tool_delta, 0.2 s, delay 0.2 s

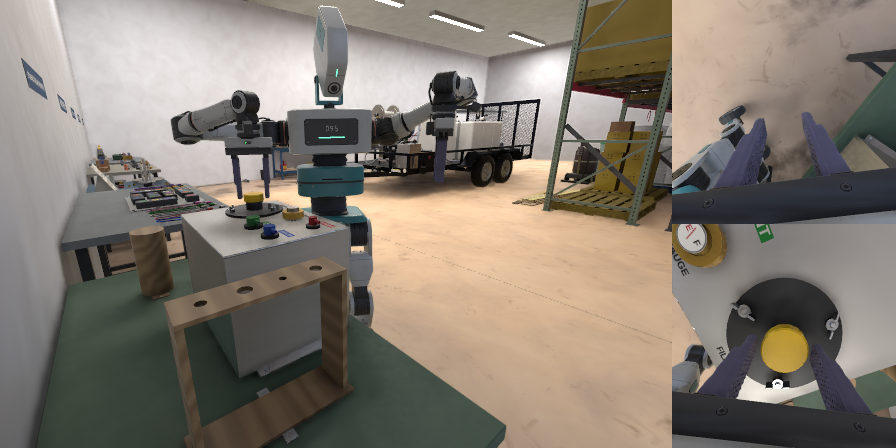R -252 175 929, 0 100 0, -99 0 -11, 69. L 308 133 941, 0 100 0, -22 0 -98, 47. Base. Camera 522, 0 28 96, 100 2 0

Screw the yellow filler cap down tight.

R500500500500500404500 L500500500 B500500500
